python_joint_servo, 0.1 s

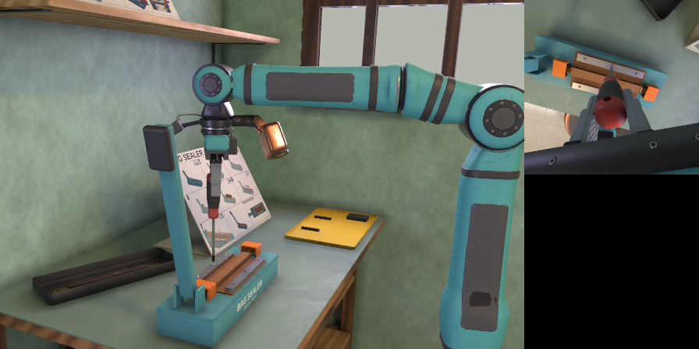R joints -28 -5 96 0 89 161, 537 255 1050, 0 0 -100, 73 -68 0, 31. Camera -184 1004 1305, 61 -77 -21, -78 -63 3
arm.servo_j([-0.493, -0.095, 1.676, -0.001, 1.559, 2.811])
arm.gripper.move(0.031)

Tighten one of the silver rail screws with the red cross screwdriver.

arm.servo_j([-0.493, -0.096, 1.674, -0.003, 1.554, 2.279])
arm.gripper.move(0.022)
